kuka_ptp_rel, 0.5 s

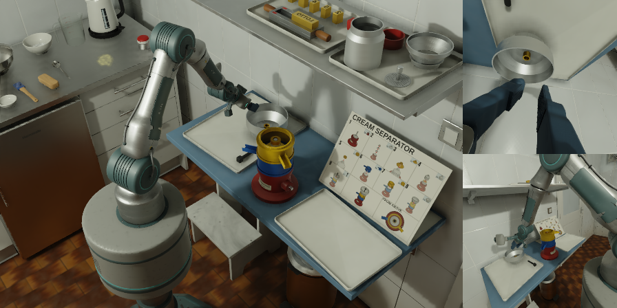R joints -29 33 116 3 -15 14, 609 316 186, 63 34 -70, -28 94 19, 28. Torso joints 268. Base. Camera -201 -1200 1449, 32 67 -67, 89 -46 -4

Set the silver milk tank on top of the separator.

PTP_REL {A1 -3.45, A2 10.44, A3 -4.62, A4 0.39, A5 -13.09, A6 -14.99}
GRIP(25.4)
